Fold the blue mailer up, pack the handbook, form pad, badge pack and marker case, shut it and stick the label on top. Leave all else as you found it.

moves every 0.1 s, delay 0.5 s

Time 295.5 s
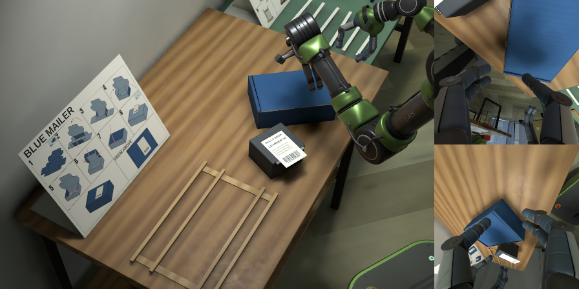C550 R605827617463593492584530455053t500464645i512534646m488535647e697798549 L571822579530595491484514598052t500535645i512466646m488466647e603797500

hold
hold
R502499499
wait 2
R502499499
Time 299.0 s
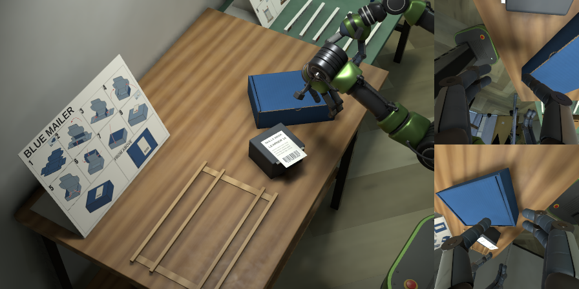C550 R595825602470593479595529494053t500464645i512534646m488535647e705798578 L577822553531595504446514583049t500534645i512467646m488467647e639797494

R529503502515491484500 L497491482496529523500t500499500i500501500m500502500
R519502501510494490500 L496492481495529523500t500494498i500505499m500506499
R511501500 L496493481495529523500t500499500i500501500m500501500
L497494480495529524500t500494499i500505499m500504499
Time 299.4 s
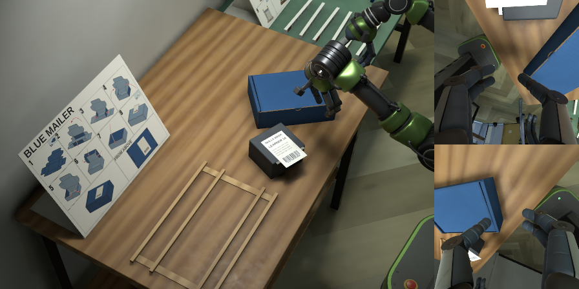C550 R604827603488599492599513508053t500464645i512534646m488535647e705798576 L576819551521598500456510589037t500527645i512473646m488473647e640797493

R503499500501500499500 L497495480495529524500t500500501i500501500m500501500
L497496479495528524500t500496499i500504499m500504499
R501499500 L496497479495528524500t500503501i500499501m500498501
L496499479494528525500
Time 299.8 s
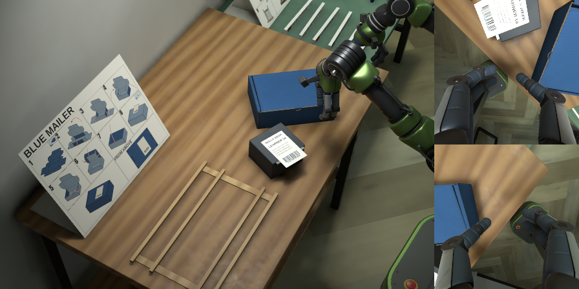C550 R615828604506599510598492519053t500464645i512534646m488535647e706798574 L574817544491599493487506599029t500523644i512477646m488478646e647800489

L496501479494528525500t500503501
L496503478493528525500
L496504478493527525500
L495506479493527526500
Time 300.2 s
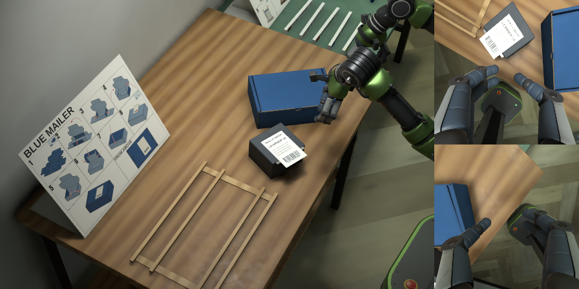C550 R615828604507599511598490519053t500464645i512534646m488535647e706799574 L572815539468594494513510599025t500521645i512479646m488480646e653802485

L496508479492527526500
L496510480492527526500
L496511480491526526500
L496513481491526526500
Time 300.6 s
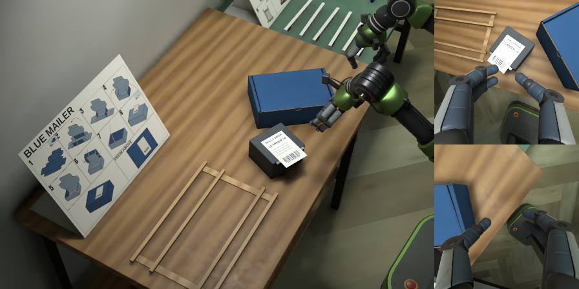C550 R615828604508599511598490519053t500464645i512534646m488535647e706798574 L570815533444583503537522590028t500523645i512478647m488478647e663803478

L496514482490526526500
L496516482490526526500
L496517484489526526500
L496518485489525526500
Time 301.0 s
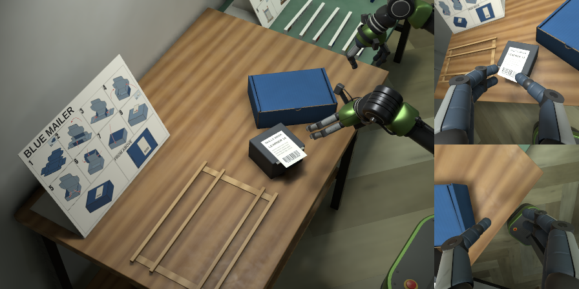C550 R615828604508599511598490519053t500464645i512534646m488535647e706798574 L567818526424563518554543572028t500523645i512478647m488478647e677803472

L497519486488525526500
L497520487488525526500
L498520488487525526500
L498521490487524526500
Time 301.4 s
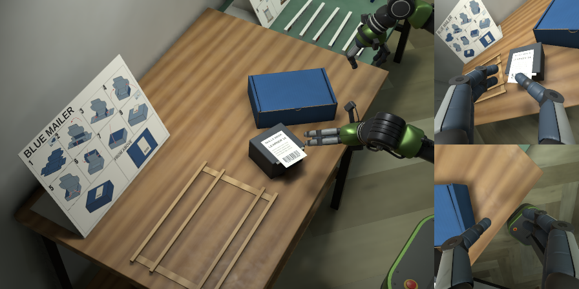C550 R615828604508599511598490519053t500464645i512534646m488535647e706798574 L566821521418546533557562554028t500523645i512478647m488478647e684802472

L498521491486524526500
L498522492485524525500
L498522493485523525500
L498524495486521522500
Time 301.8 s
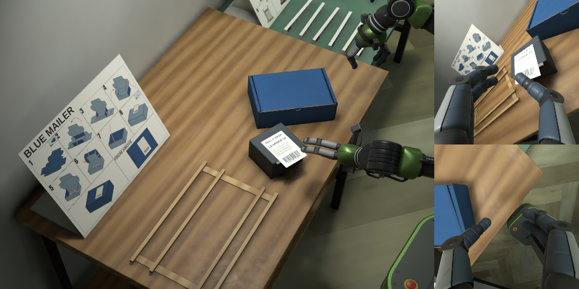C550 R615828604508599511598490519053t500464645i512534646m488535647e706798574 L564827517419528552548582532028t500523645i512478647m488478647e687802474

L499526496489517518500
L500526498492511511500
L501524498
L501517499
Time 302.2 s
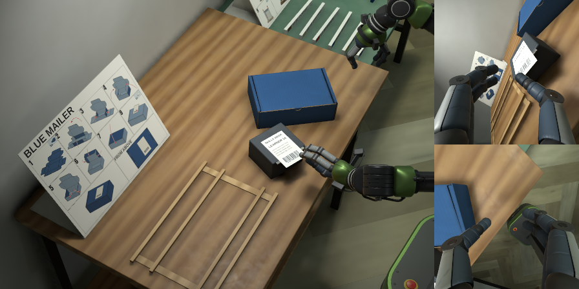C550 R615828604508599511598490519053t500464645i512534646m488535647e706798574 L563834514431514571526596506028t500523645i512478647m488478647e683802476

hold
hold
hold
hold
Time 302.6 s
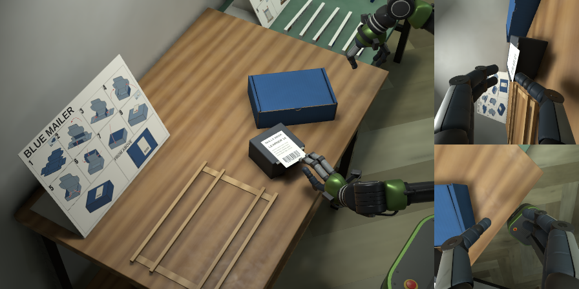C550 R615828604508599511598490519053t500464645i512534646m488535647e706798574 L562841514441510580508599493028t500523645i512478647m488478647e679803476

L498500505500500501500
L496500510
L493500515
L491500516
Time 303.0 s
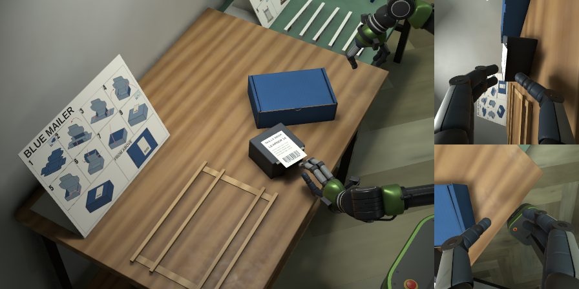C550 R615828604508599511598490519053t500464645i512534646m488535647e706798574 L563845513442511581506599491028t500523645i512478647m488478647e678803476

L490499516
L490499516
L491499514
L493499511
hold
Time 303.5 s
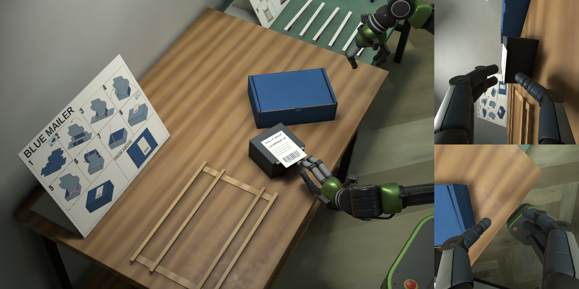C550 R615828604508599511598490519053t500464645i512534646m488535647e706798574 L561846516442510581505599491028t500523645i512478647m488478647e677803476

hold
L500499501
hold
hold
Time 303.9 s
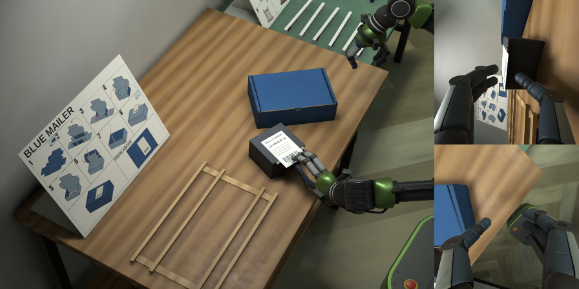C550 R615828604508599511598490519053t500464645i512534646m488535647e706798574 L558846521442510581505599491028t500523645i512478647m488478647e674803476

Lt500495500i500505500m500506500
hold
Li500505500
Lt500495500i500505500m500506500
Lt500495500i500505500m500506500
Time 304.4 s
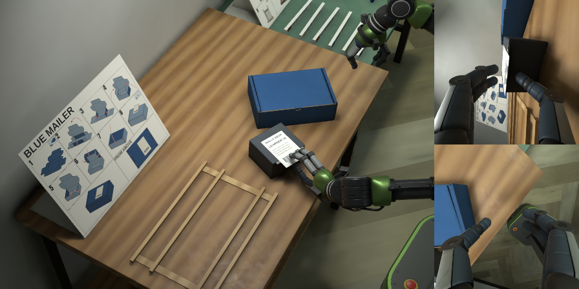C550 R615828604508599511598490519053t500464645i512534646m488535647e706798574 L557846522442510581505599491028t500523645i512478647m488478647e672803476

Lt500495500i500505500m500506500
Lt500495500i500505500m500506500
Lt500495500i500505500m500506500
Lt500495500i500505500m500506500
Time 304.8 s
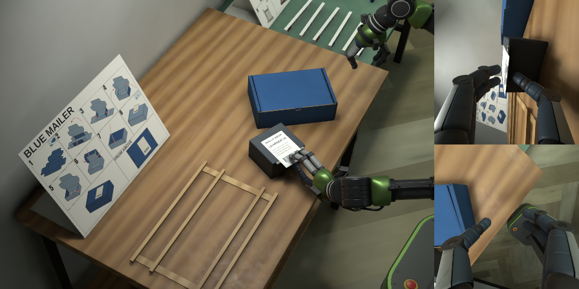C550 R615828604508599511598490519053t500464645i512534646m488535647e706798574 L557846522442510581505599491019t500519645i512483647m488483647e672803476

Lt500495500i500506500m500505500
Lt500495500i500506500m500501499
Lt500499499i500502499m500503498
Lt500495497i500504497m500506497
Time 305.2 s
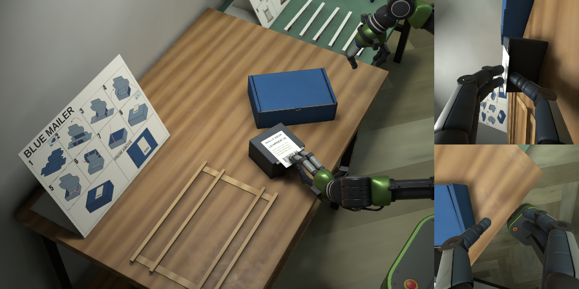C550 R615828604508599511598490519053t500464645i512534646m488535647e706798574 L557846522442510581505599491005t500512645i512489647m488491647e672803476

Lt500491495i500507496m500510496
hold
Lt500491496i500507497
hold
L501498500499500499500
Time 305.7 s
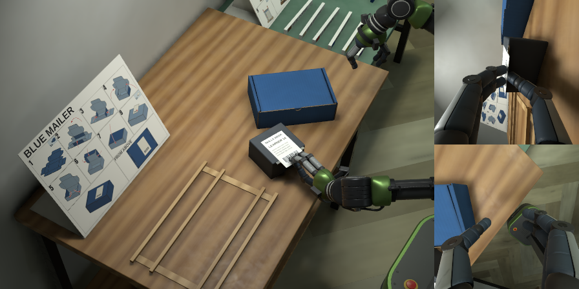C550 R615828604508599511598490519053t500464645i512534646m488535647e706798574 L557846522442510581505599491000t500509646i512493647m488493647e672803476

L501496501497500497500
L499492503494500495500
L498488505491500493500
L496484507488500491500
L495481508486500489500
L494478510485500489500
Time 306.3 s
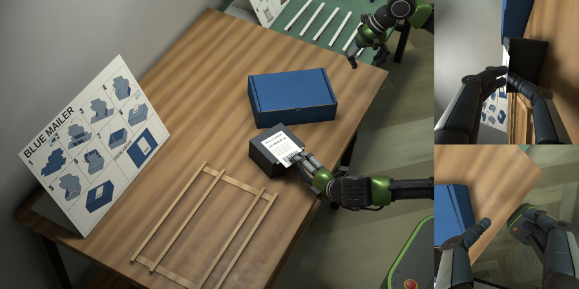C550 R615828604508599511598490519053t500464645i512534646m488535647e706798574 L557845522442511581506599491000t500507645i512493646m488494647e672803476

L493475510485500489500
L493472510485500489500
L494469510486500490500
L494467510488500491500
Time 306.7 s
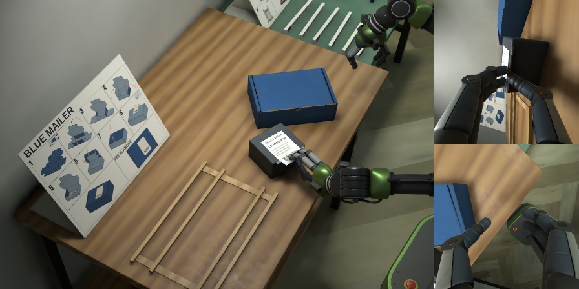C550 R615828604508599511598490519053t500464645i512534646m488535647e706798574 L556842523444523579513597482000t500507644i512494646m488494647e670803475

L495467508491500493500
L496468508
L497469509497501498500
L500472517498503499500
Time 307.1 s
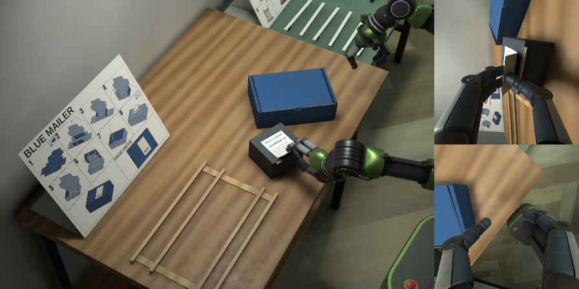C550 R615828604508599511598490519053t500464645i512534646m488535647e706798574 L554837526447539575523592468000t500506644i512493646m488494647e666803476

L504478527499506500500
L507484538500509500500
L510489546500511500500
L511492551500512500500
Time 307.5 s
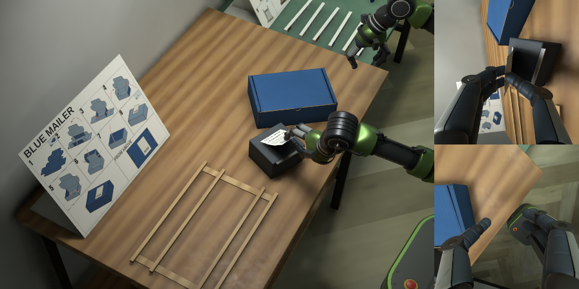C550 R615828604508599511598490519053t500464645i512534646m488535647e706798574 L553828529450552570530586458000t500506644i512493646m488494647e657803478

L512493554500513500500
L513495555500513500500t500494497i500508496m500509496
L513495556501513500500
L513499555501513500500
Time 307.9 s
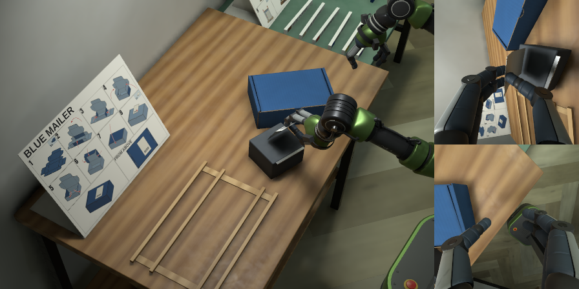C550 R615828604508599511598490519053t500464645i512534646m488535647e706798574 L553820537455553572528585455000t500506644i512493646m488494647e652802481

L513501555501513500500
L513503555500513500500
L513504555500513500500
L512504552500512500500
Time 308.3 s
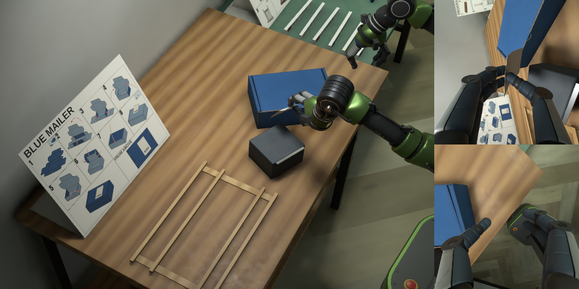C550 R615828604508599511598490519053t500464645i512534646m488535647e706798574 L557818552464553577523585452000t500506644i512493646m488494647e648801485

L511504547500511500500
L509503538500509500500
L507502530500507500500
L505501520
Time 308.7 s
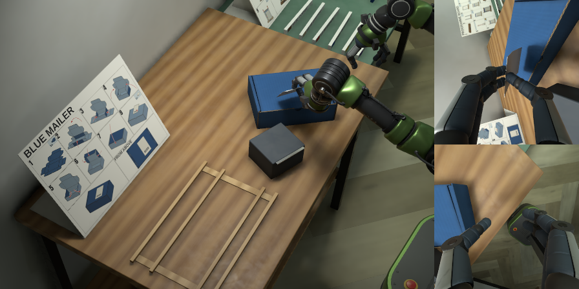C550 R615828604508599511598490519053t500464645i512534646m488535647e706798574 L561819569475553581516585450000t500507644i512494646m488495647e643799490

L504500511
hold
hold
hold
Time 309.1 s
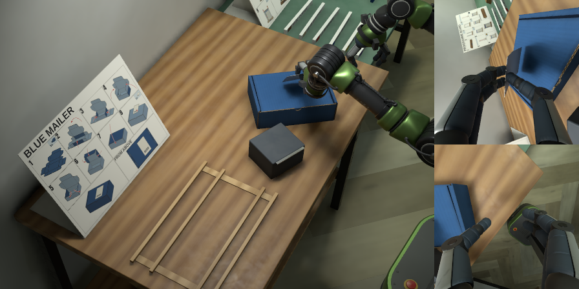C550 R615828604508599511598490519053t500464645i512534646m488535647e706798574 L564820584485553583510585448000t500507644i512494646m488495647e639796497

hold
R492501501502500499500 L499502502500501501500
R482503502504499498500 L497505504
R469504503507499497500 L496509503
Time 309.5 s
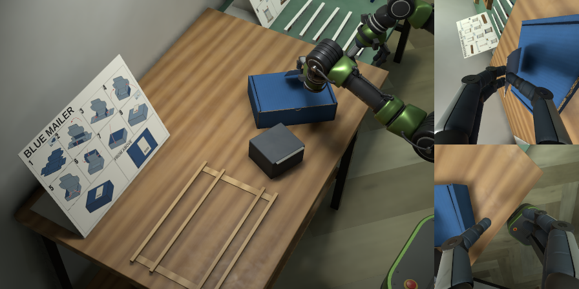C550 R615828604508599511598490519053t500464645i512534646m488535647e706798574 L566821589488553584508585447000t500507644i512494646m488495647e638795500

R460505504509498496500 L497512501
R455506505510499495500 L499514495
R454506505510498495500 L501514491
R458505504509499496500 L503514488
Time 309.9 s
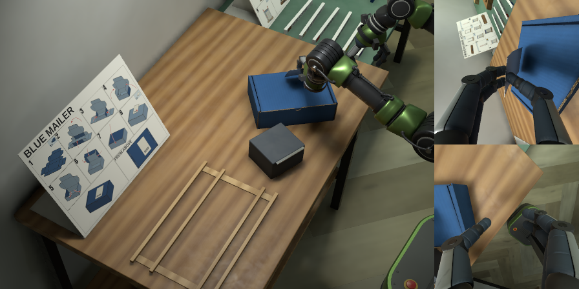C550 R615828604508599511598490519053t500464645i512534646m488535647e706798574 L566821589488553584508585448000t500507644i512494646m488495647e638795500

R465504503508498497500 L503513488
R477502502 L503514488
R488501501 L503514489499500500500
L503515490498500500500
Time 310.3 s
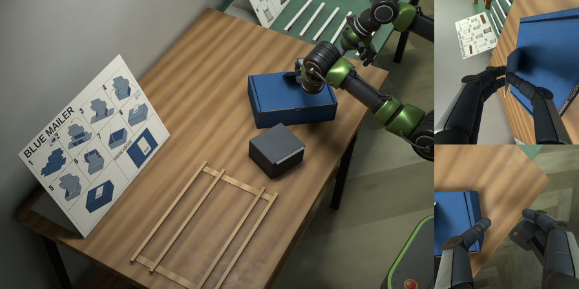C550 R604830606512597519597484520053t500464645i512534646m488535647e695794575 L564824590488553584507585447000t500507644i512494646m488495647e637795500

L503515490497500500500
L503516491496500500500
L502516492496500500500
L502515494495500499500
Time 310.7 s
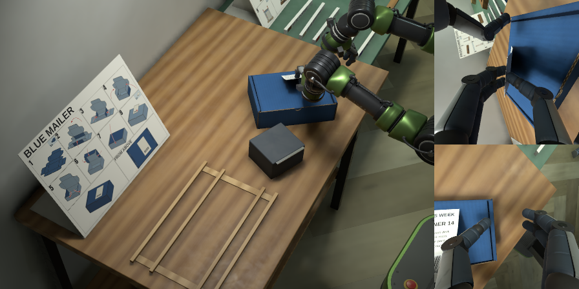C550 R592832607516595528596478519053t500464645i512534646m488535647e684788576 L565829587488553584507585447000t500507644i512494646m488495647e639796498

L502513496495500499500
L501508498
Lt500494498i500507497m500510495
R501499500
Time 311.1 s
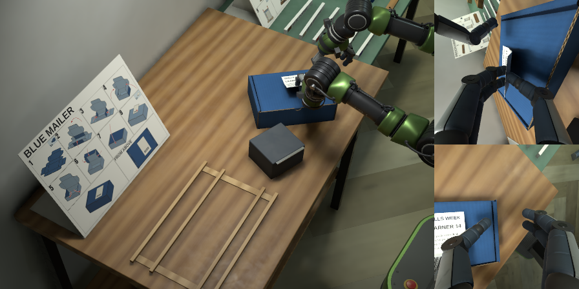C550 R591832608516594529596478520053t500464645i512534646m488535647e683787576 L565834583489556582507583445000t500507644i512494646m488495647e640797496

L501500499
hold
hold
hold
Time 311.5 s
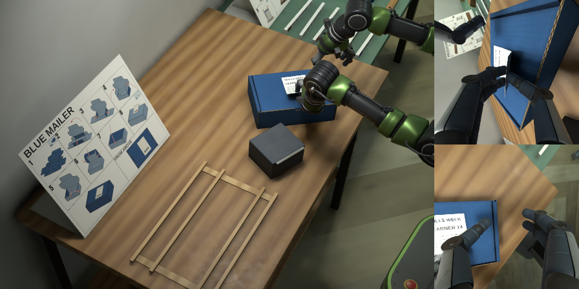C550 R591832608516594529596478520053t500464645i512534646m488535647e683787576 L565838582489559580508581441000t500507644i512494646m488495647e640797497

R491501499501501500500
R479502497
R466503495
R459504493
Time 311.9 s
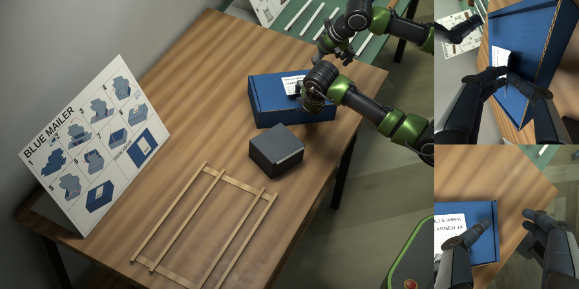C550 R591832608516594529596478520053t500464645i512534646m488535647e683787576 L565839582489560579508580441000t500507644i512494646m488495646e640797497

R459504493
R463505493
R472507495
R480509497500500501500
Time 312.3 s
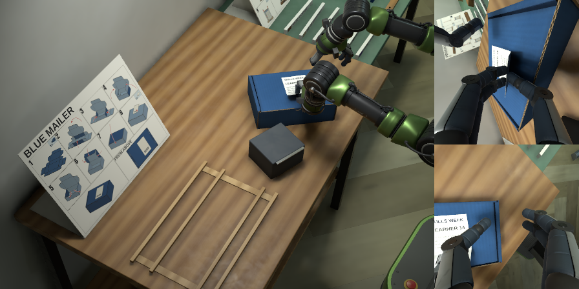C550 R589832608516594529596478519053t500464645i512534646m488535647e681786576 L565839582489560579508580441000t500507644i512494646m488495646e640797497

R489512498
R495514499
R499514499
R500512499
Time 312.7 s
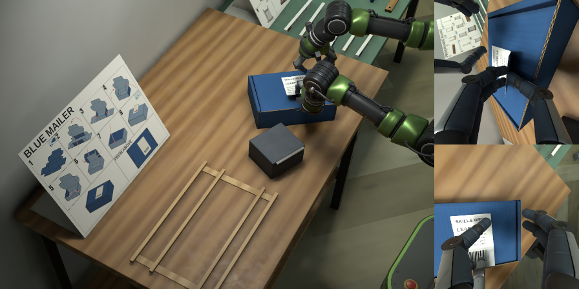C550 R575834606517594529596477518053t500464645i512534646m488535647e667773577 L565839582489560579508580441000t500507644i512494646m488495646e640797497

R502509496498501500500
R504507492496501499500
R506507487494501498500t500496501 Lt500492497i500505498m500509496
R507506483493501497500t500495502
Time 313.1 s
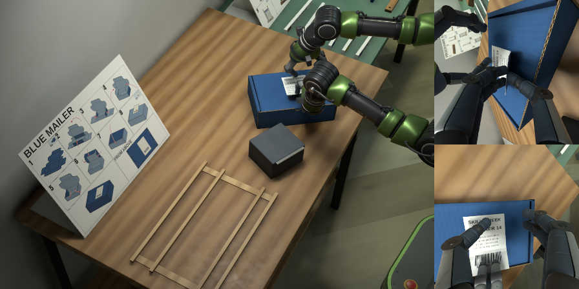C550 R571838605517594529596477518053t500464645i512534646m488535647e663769577 L565839582489560579508580441000t500507644i512494646m488495646e640797497

R508506481492501497500t500494502
R508506480492502496500t500493502
R508506482492502496500t500492502
R507506483493501496500
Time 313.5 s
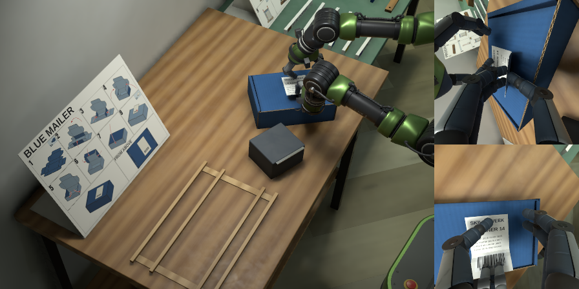C550 R570839604516595527596479518049t500468644i512534646m488535647e662768577 L565839582489560579508580441000t500508645i512495646m488495646e640796497

R507508487494501497500t500492502
R506510490496500497500t500492501
R506513494t500491501
R506515495
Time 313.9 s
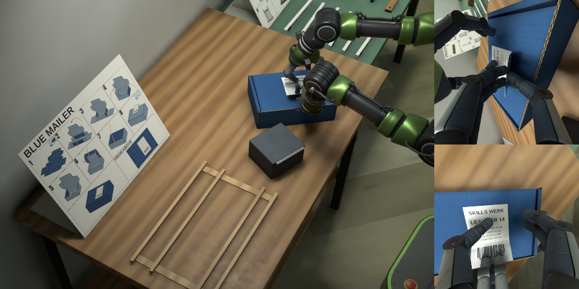C550 R570839600516596521596480518049t500468645i512534646m488535647e663769577 L565839582489560579508580441000t500508645i512494646m488495647e640796497

Rt500490501
Rt500488502
Rt500487502
Rt500486502
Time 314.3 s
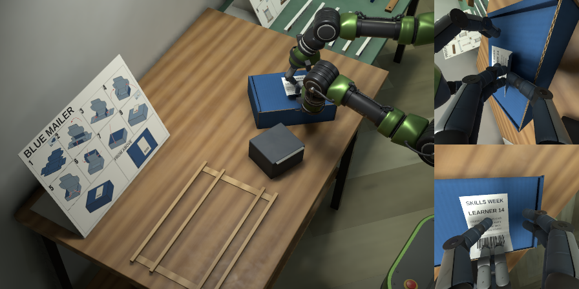C550 R571839596518597515596480517050t500467645i512534646m488535647e662769576 L565839582489560579508580441000t500508645i512494646m488495647e640796497

Rt500485502
Rt500484503
L500500500
Rt500483503
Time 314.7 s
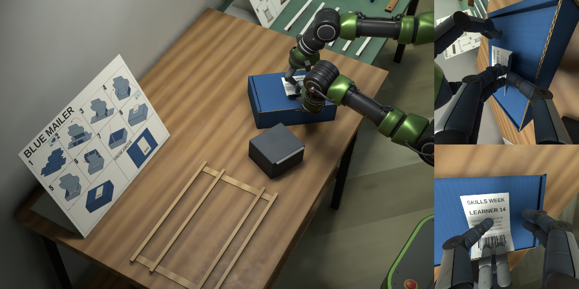C550 R570840596517598514597481517049t500469644i512534646m488535647e662768577 L566839582489560579508580441000t500508645i512494646m488495647e640796497

Rt500482502
Rt500481502
R507514496t500481502
Rt500480502
Rt500479502
hold
Rt500478502 Li500505498
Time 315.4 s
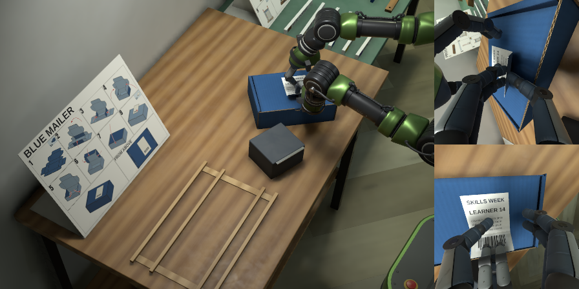C550 R570840596516598514597481517049t500468645i512534646m488535647e662768577 L566839582489560579508580441000t500508645i512494646m488495647e640796497

Rt500478501 Lt500496498i500502499m500504498
Rt500477501 L500499500t500501500i500499500m500499500
Rt500477501 L500499498t500502500i500498500m500498500
Rt500476501 L500499495t500503500i500497500m500497500
L499500492t500504500i500496500m500496500
Rt500476501 L498500489t500507500i500493500m500491500
Rt500475501 L496499487t500507499i500493500
Rt500476500 L493498486t500505499
L491497486500500501500
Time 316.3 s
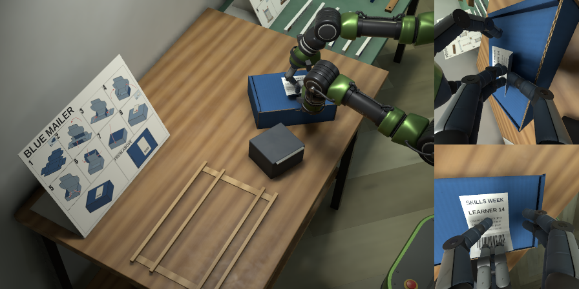C550 R571840596516598514597481517050t500467645i512534646m488535647e662768577 L566839582489560579508580441001t500511645i512492646m488493647e640796497

Rt500482500 L488497486
Rt500485501 L487497487t500500498
Rt500487501 L485497487499500500500t500499498
Rt500491501 L485496488t500497498
